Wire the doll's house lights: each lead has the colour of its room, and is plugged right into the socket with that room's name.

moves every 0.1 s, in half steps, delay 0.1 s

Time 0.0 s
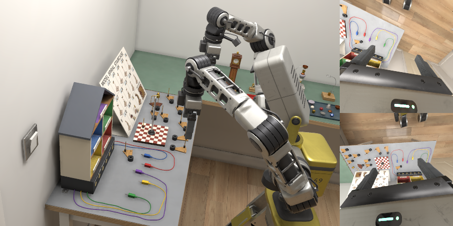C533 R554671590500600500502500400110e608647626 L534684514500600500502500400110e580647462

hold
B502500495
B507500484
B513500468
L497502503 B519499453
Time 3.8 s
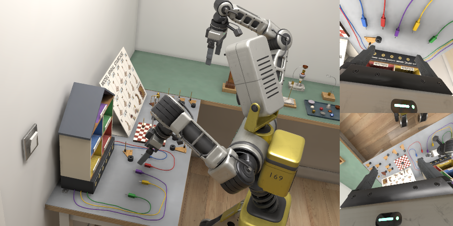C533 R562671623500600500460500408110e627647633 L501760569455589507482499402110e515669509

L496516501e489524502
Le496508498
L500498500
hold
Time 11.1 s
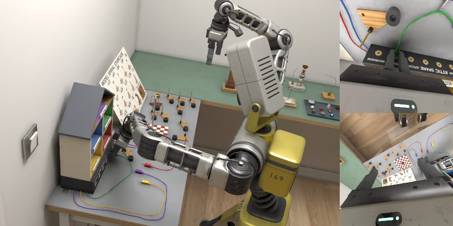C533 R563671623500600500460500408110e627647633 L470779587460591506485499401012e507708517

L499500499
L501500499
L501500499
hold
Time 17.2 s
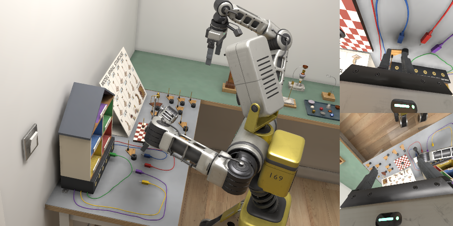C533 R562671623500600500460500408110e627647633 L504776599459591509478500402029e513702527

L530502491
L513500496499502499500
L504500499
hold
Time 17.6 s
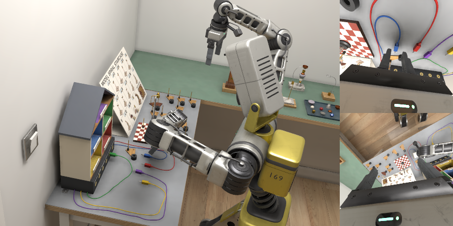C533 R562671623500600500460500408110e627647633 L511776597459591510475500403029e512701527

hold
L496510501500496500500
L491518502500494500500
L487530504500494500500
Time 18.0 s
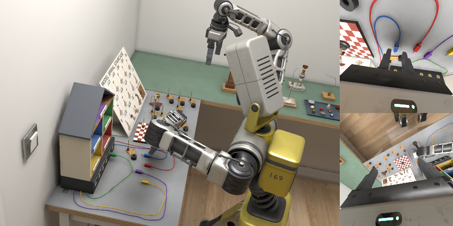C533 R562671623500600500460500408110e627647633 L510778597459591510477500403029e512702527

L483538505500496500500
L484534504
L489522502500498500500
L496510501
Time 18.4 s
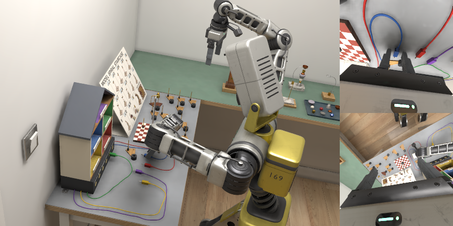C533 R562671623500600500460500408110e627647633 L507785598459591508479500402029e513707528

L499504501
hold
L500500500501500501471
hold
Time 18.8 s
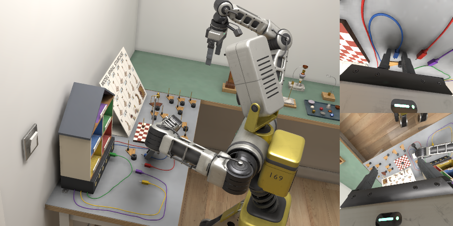C533 R562671623500600500460500408110e627647633 L507785598459591508480500402029e513708529

hold
hold
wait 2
L497486500
L492472500e497476494
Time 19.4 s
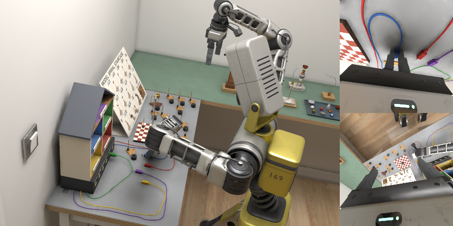C533 R562671623500600500460500408110e627647633 L507785598458590509480500402012e513708529

L473454500
L449448501500498500500
L421462499500494500500
L404486496500494500500
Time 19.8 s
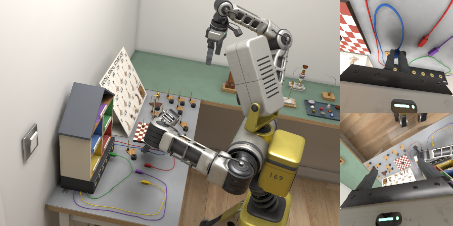C533 R562671623500600500460500408110e627647633 L501777598458590509480500402012e512703526

L405504497500494500500
L419516498
L446522500501498501500e502518509
L472524502
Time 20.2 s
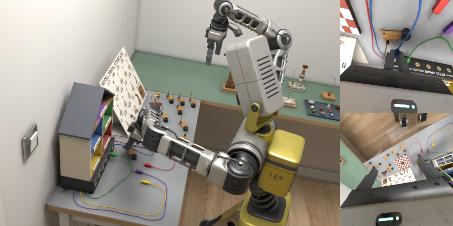C533 R562671623500600500460500408110e627647633 L482776598458591506485500401012e511707525

L489514502
hold
hold
hold
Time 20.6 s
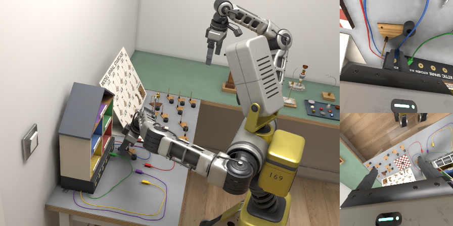C533 R562671623500600500460500408110e627647633 L478780598458590507485500401012e512708526

L492500500
L483500502
L479502503499500499500
L479500503
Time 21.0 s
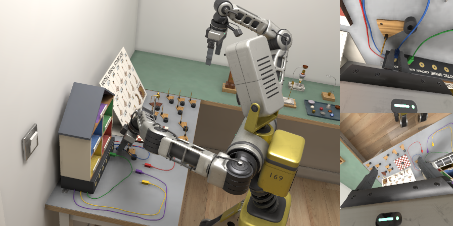C533 R562671623500600500460500408110e627647633 L475780598458590507485500401012e512709527

L477500502499500501500
L472502502
L472500502
L469502501
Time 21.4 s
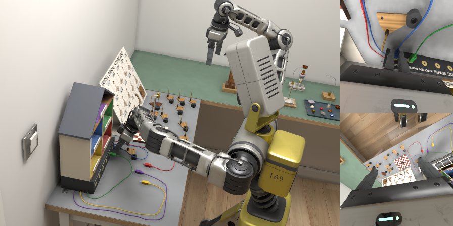C533 R563671623500600500460500408110e627647633 L473780599459591506485499401012e513711529

L469502501
hold
hold
L489500499
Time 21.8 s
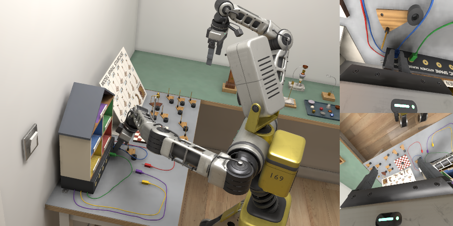C533 R563671623500600500460500408110e627647633 L472780599460591505485499401012e514712530

L500500497
L503500497
hold
hold
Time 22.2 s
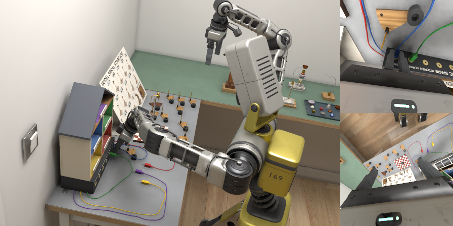C533 R562671623500600500460500408110e627647633 L472780599458590506484500401012e513711528

hold
L501500499500498500517
hold
L501500499500500500500
hold
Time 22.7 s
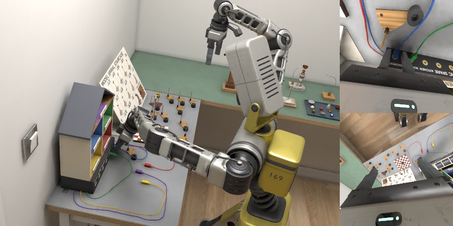C533 R562671623500600500460500408110e627647633 L472780599458590506485500401029e513711528

L503498500
L507488499
L516478494
Re501500499 L534474472e480462467
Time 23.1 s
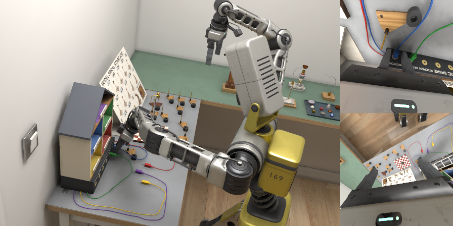C533 R562671623500600500460500408110e627647633 L472779599458590506485500401029e513710528

L553476451e471454445
L563488432e471460432
L569500421e474468427
L570506417e479476433
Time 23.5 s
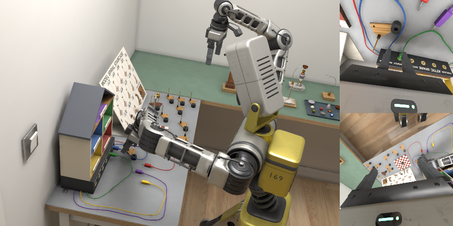C533 R562671623500600500460500408110e627647632 L482774589457590507484500401029e507702517

L572506415499500499500e484480438
L572506415e488482443
L570506417e491486446
L567506422e492492450
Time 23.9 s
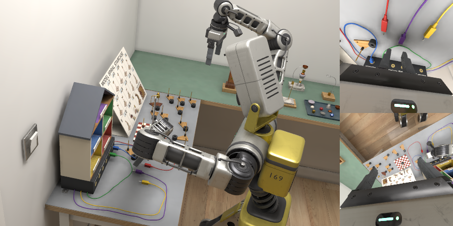C533 R562671623500600500460500408110e627647632 L495775573458590507484500401029e503697503

L560504429e495494459
L546504447e497496473
L530504467
L512502484499500499500
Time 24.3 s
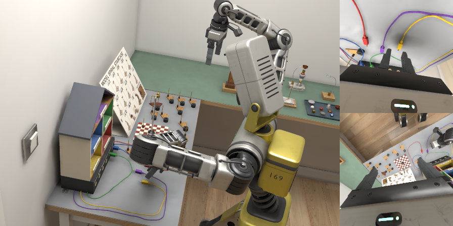C533 R562671623500600500460500408110e627647632 L510776556458590507484500401029e502696495

L503500494
hold
hold
L497510503
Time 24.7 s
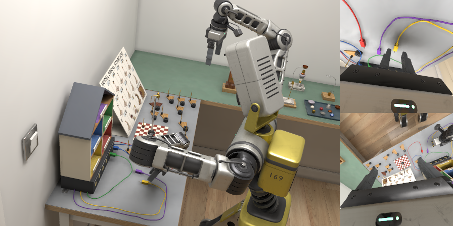C533 R562671623500600500460500408110e627647632 L511776554458591506484500401029e502696494

L491520502
L484532504
L481538503
L486534502
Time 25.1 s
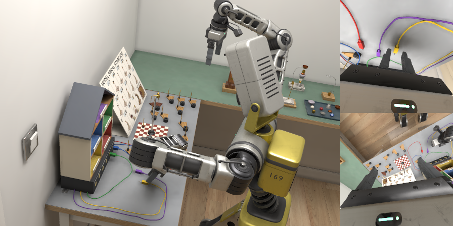C533 R562671623500600500460500408110e627647632 L510779554458591506484500401029e502698494

L490522501
L493510501
L497504500
hold
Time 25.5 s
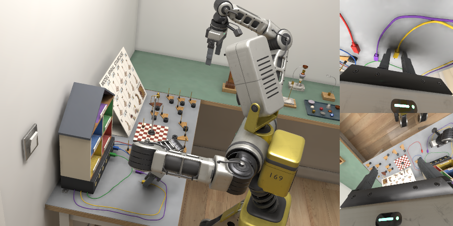C533 R562671623500600500460500408110e627647632 L507785555458591506484500401029e501702494

hold
L500500500500500500471
hold
hold
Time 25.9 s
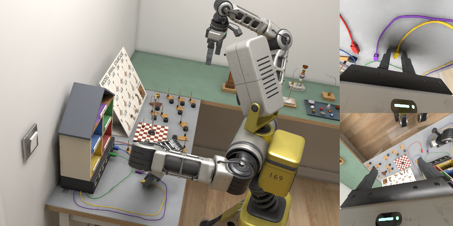C533 R562671623500600500460500408110e627647632 L507786555458591506484500401029e501702494

hold
hold
hold
L499486501
L493472504e502476496
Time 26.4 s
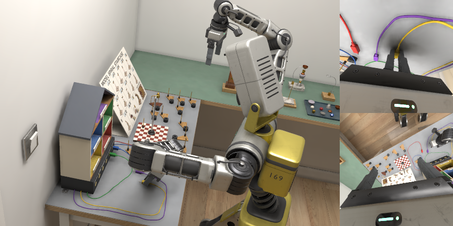C533 R562671623500600500460500408110e627647632 L507785555458591506484500401012e501702494

L478456512e503466494
L461450522e504466496
L439464537e503480503
L421482550e502496520
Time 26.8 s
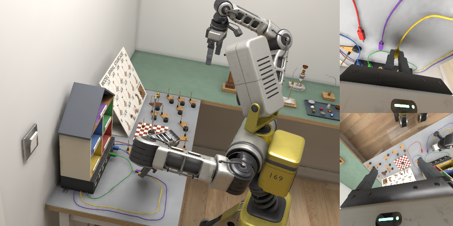C533 R562671623500600500460500408110e627647632 L502777558458591506484500401012e502696493

L413494556
L413500556
L421510547
L435518535501500501500
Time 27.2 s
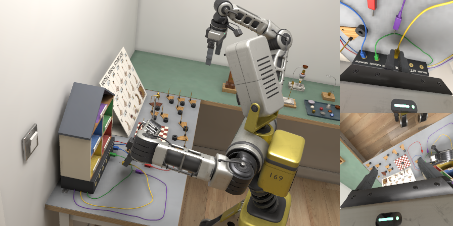C533 R562671623500600500460500408110e627647632 L482775571459591506484499401012e502697499

L455522522
L476522509e502512514
L489516502
hold
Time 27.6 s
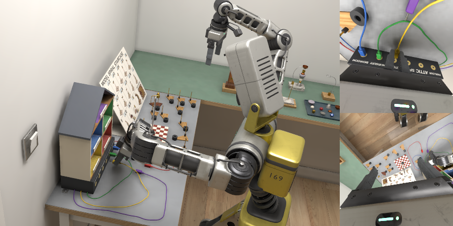C533 R562671623500600500460500408110e627647632 L474780575458591506484500401012e503702504

hold
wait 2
L493498501
L484498501
L480500502
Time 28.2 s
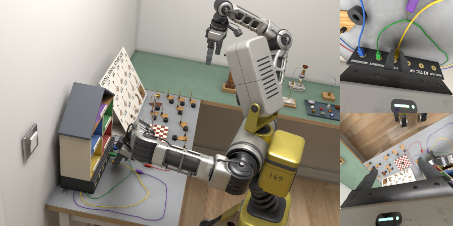C533 R562671623500600500460500408110e627647632 L473780575458591506484500401012e503702505

L479500503
L477500505
L473500503
L472500502
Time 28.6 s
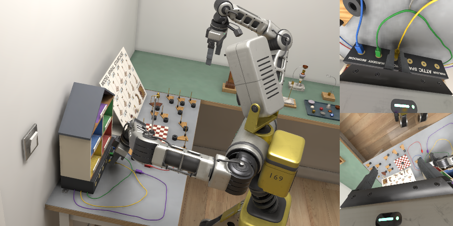C533 R562671623500600500460500408110e627647632 L470780575459591506484500401012e503704506

L470500503501500501500
L470500503
hold
hold
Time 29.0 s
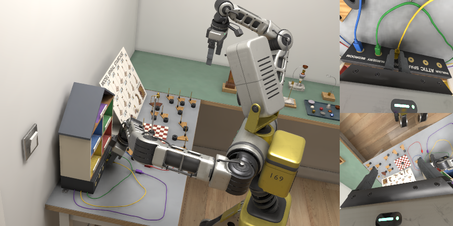C533 R563671623500600500460500408110e627647632 L468780576461592506484500401012e503705506

L490500501
L501500499
L504500499
hold
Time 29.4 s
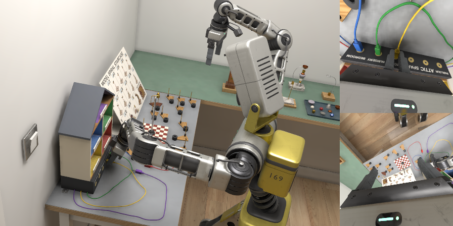C533 R562671623500600500460500408110e627647632 L468780576459591506484500401012e503704506

hold
hold
L503500500500500500517
hold
hold
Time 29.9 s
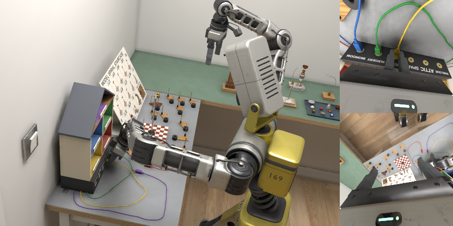C533 R562671623500600500460500408110e627647632 L468780576459591507484500401012e503704505

hold
L501498499
L507488499
L517478498
L543474493e499472487
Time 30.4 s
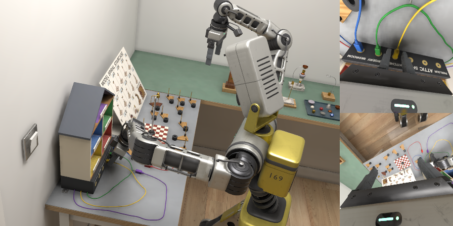C533 R562671623500600500460500408110e627647632 L469779575459591507484500401029e503704505

L571478489500504500500e499468484
L591490484500506500500e501474489
L600504485500506500500
L597508485500506500500
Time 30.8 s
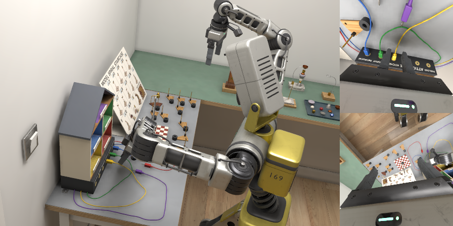C533 R562671623500600500460500408110e627647632 L480775574459591508482500402029e503698502

L590508486
L567504490499504499500
L541504495e502494509
L519502497
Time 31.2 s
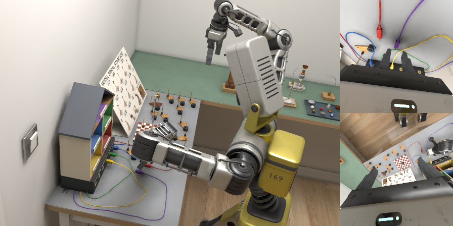C533 R562671623500600500460500408110e627647632 L501776570459591510478500402029e503697502

L507500499500500500500
L500500500
hold
L499502501
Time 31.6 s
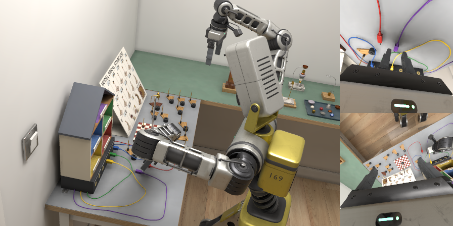C533 R562671623500600500460500408110e627647632 L504776569459591510478500402029e503696503

L496508501
L490518501
L484532504500502500500
L480540505
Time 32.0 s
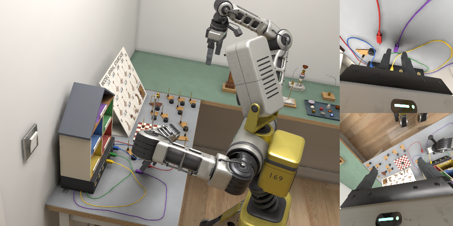C533 R562671623500600500460500408110e627647632 L503778569459591509478500402029e503697503

L483534502
L489524502
hold
hold
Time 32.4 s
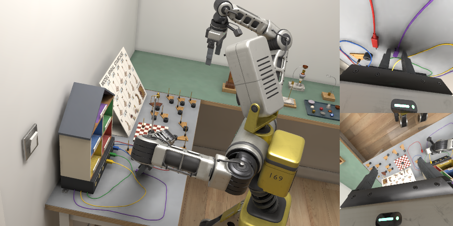C533 R562671623500600500460500408110e627647632 L499785570459591510477500403029e503702503

L500500500
L500500500500500500471
hold
hold
hold
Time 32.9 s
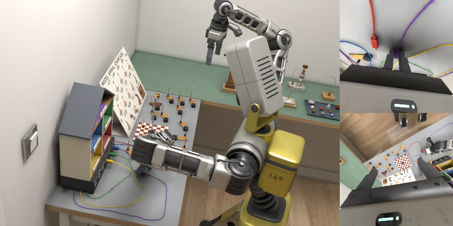C533 R562671623500600500460500408110e627647632 L499785570459591510477500403012e503703503

hold
hold
L511500498
L522496494
L529488493e503486506
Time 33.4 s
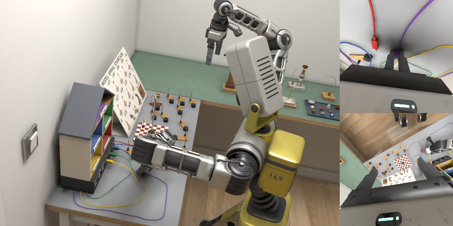C533 R562671623500600500460500408110e627647632 L501785570459591510477500403012e503703504

L527478494
L513462494
L493450490
L463460477500498500500
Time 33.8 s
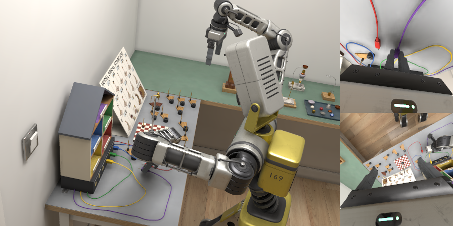C533 R562671623500600500460500408110e627647632 L505781569459591510477500403012e503699503

L441480465499496499500
L424494456500494500500
L417498451499494501500e498492445
L416498449499494501500
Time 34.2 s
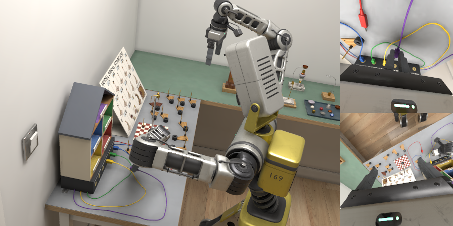C533 R562671623500600500460500408110e627647632 L491775561459591508480500402012e502696493

L419500452500494500500
L428510460500494500500
L442520472
L461524487
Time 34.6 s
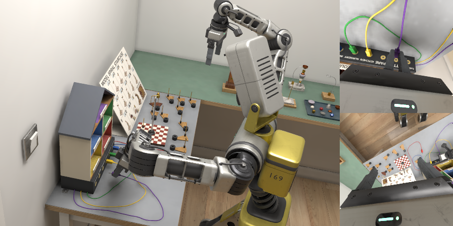C533 R562671623500600500460500408110e627647632 L476775552459591507484500401012e502696483

L478522496
L490512501
hold
hold
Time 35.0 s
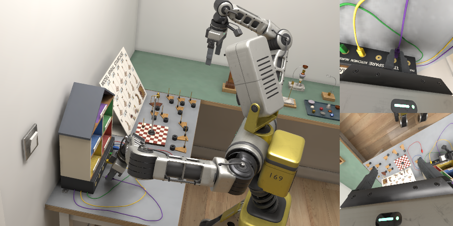C533 R562671623500600500460500408110e627647632 L470780551458591506484500401012e501699482

L493498501
L484498504
L480498505503498500500e500496506
L479500503
L477500502500500500500
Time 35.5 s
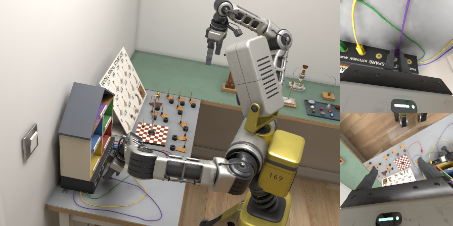C533 R562671623500600500460500408110e627647632 L468780551458591506485500401012e501699483

L476500503
L473500503
L470500503
hold
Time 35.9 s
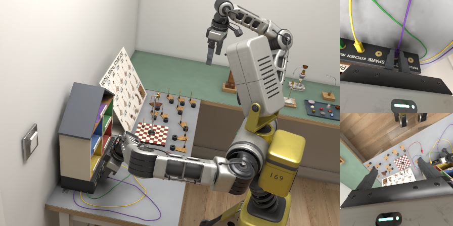C533 R563671623500600500460500408110e627647632 L465779552460591506485500401012e501700485

hold
L492500500
L501500499
hold
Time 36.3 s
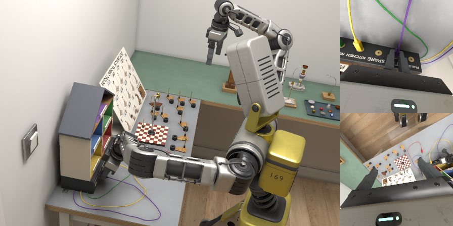C533 R562671623500600500460500408110e627647632 L464780552460591506485500401012e501700484

L501498499
hold
hold
L503498500500500500517
hold
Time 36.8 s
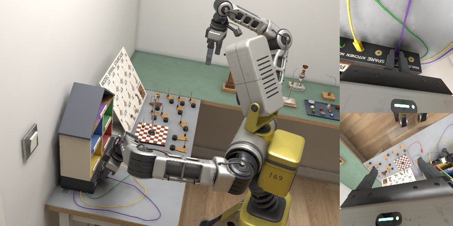C533 R562671623500600500460500408110e627647632 L464780552458591507485500401012e501700484

hold
hold
L501496499
L507484499
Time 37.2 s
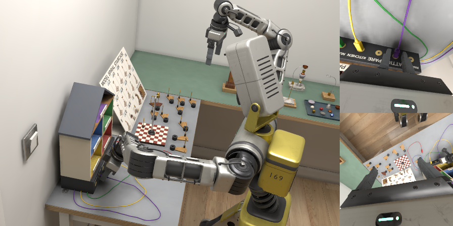C533 R562671623500600500460500408110e627647632 L464779552459591507485500401029e501700484

L525476507
L550474522500502500500e502478511
L568482538500504500500e502480526
L580494552500506500500e501488543
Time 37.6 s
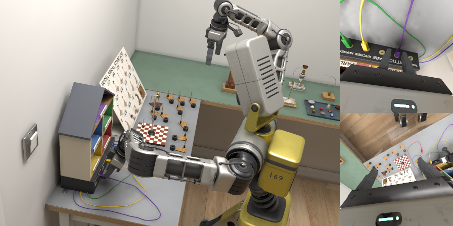C533 R562671623500600500460500408110e627647632 L470775554458591507484500401029e502697484

L585504558500506500500
L587504559500506500500
L588504558500506500500
L588506558500506500500e510502570
